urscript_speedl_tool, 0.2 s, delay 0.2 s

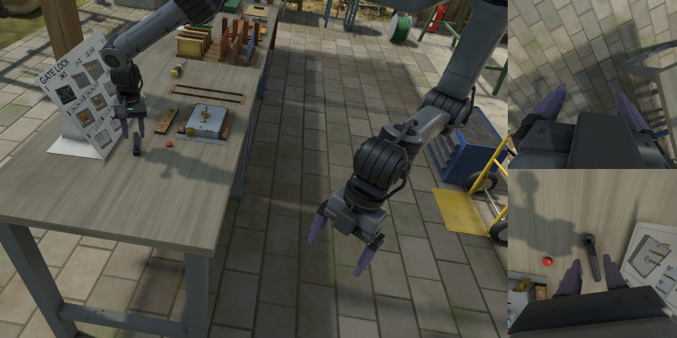R -331 697 969, 0 100 0, -97 0 -25, 40. L 214 545 419, -12 98 -13, -73 0 68, 94. Base. Camera 761, 6 64 76, 100 -10 0

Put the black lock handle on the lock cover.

speedl(in_tool([0.000, 0.000, 0.006, 0.00, 0.00, 0.00]), a=5) # right
rq_move(147) # right
speedl(in_tool([0.000, 0.000, 0.000, 0.00, 0.00, 0.00]), a=5) # left
rq_move(0) # left
set_base([0.000, 0.000, 0.00])
